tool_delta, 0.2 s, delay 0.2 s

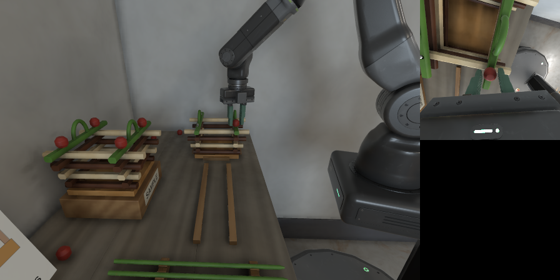R 91 251 734, 0 100 0, 96 0 26, 32. Base. Camera 397, -1 40 92, 100 1 0

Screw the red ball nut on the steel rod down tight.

R500500500499500391500 B500500500
